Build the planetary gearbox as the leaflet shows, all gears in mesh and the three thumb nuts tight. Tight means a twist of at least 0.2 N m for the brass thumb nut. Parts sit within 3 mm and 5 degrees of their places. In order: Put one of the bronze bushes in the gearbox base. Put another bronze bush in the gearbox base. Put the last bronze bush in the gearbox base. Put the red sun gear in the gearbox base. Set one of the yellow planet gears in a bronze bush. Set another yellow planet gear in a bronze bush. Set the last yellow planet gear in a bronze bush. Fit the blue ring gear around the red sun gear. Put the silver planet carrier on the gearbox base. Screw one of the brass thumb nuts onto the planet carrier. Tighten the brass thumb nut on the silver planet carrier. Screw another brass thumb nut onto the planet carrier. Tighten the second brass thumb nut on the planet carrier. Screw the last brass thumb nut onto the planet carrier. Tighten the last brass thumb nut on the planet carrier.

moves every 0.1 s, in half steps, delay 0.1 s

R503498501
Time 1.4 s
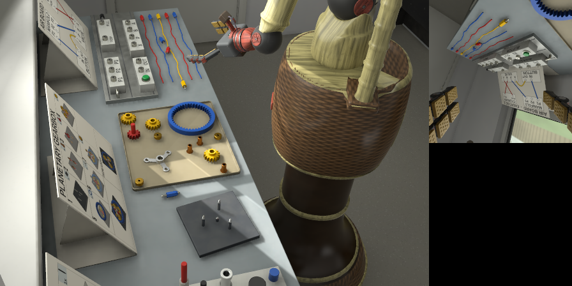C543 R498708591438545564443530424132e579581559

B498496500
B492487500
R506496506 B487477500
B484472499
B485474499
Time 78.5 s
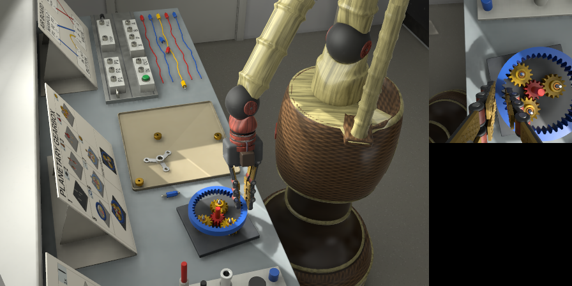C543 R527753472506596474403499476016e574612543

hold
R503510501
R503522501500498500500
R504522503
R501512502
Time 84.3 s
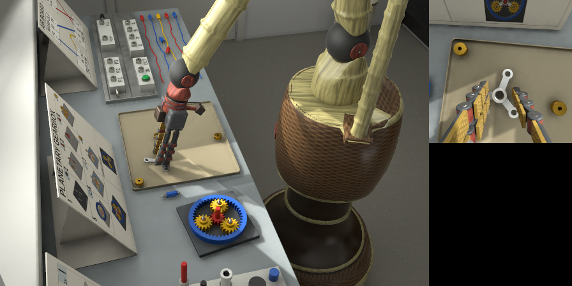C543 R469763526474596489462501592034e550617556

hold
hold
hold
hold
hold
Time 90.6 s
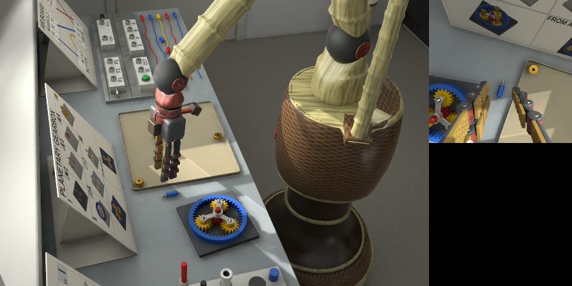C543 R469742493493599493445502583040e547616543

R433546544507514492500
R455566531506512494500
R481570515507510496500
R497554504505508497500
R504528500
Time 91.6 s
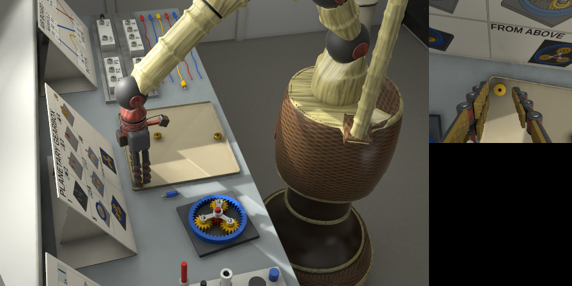C543 R455760502500600500455500590040e533630540

R501504502
R501512502
R501514502
R502508499
R503502501
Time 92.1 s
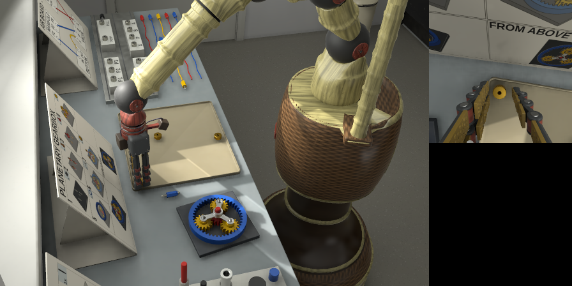C543 R455763501500600500455500590040e532632539

R503500501
hold
R501498502500500500461
hold
hold
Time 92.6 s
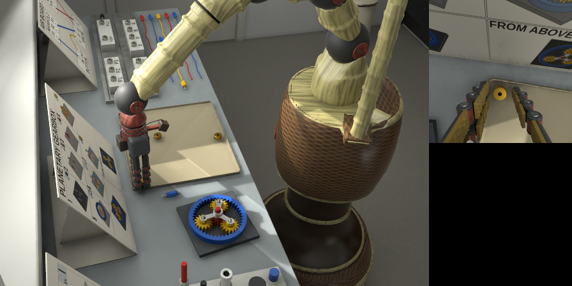C543 R455764502500600500455500590039e531632539

hold
hold
hold
hold
hold
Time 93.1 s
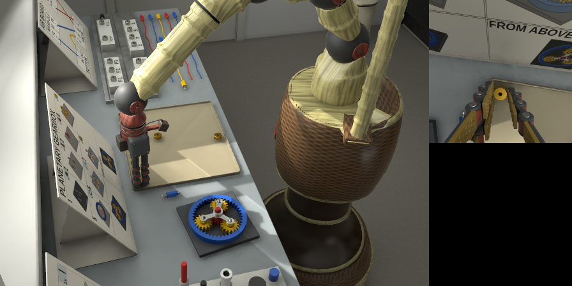C543 R455764502500600500455500590022e531632539

hold
hold
hold
hold
R503470501
R503444501498498501500
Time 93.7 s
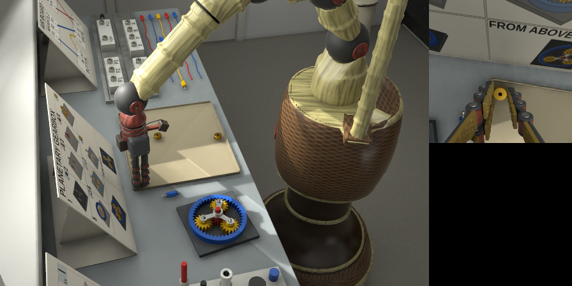C543 R455763502500600500455500590022e532631539

R505428497498480501500
R512434496500458500500
R521442484502434499500
R533454476502416499500
R543466466501406502500
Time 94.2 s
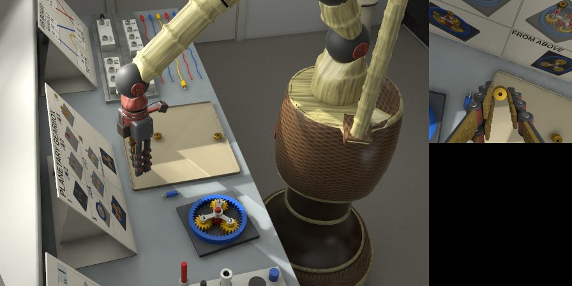C543 R459747498500600500420500560022e539623540

R549476465500406500500
R552486461500406500500
R552492461500404500500
R552496461500404500500
R552496461500406500500
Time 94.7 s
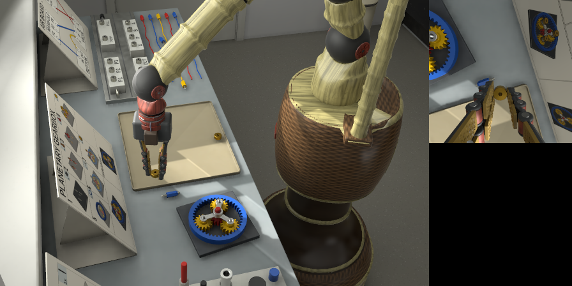C543 R471744488499600500401499484022e547618537

R552496461499406498500
R552496461499404498500
R554496460500404500500
R554496460498404501500
R552496461498406501500
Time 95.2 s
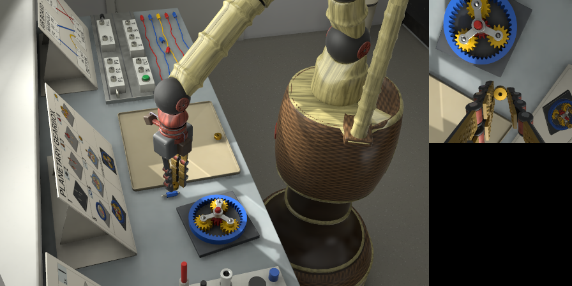C543 R484744477499600500450500413022e554616532

R552496461499406498500
R552500461499404498500
R550504462500408500500
R546512467498422501500
R537516471498438501500
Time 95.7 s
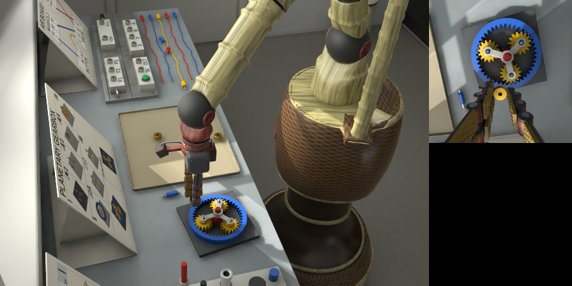C543 R499746465499600500539500408022e559616527

R522510486499464498500
hold
hold
hold
hold
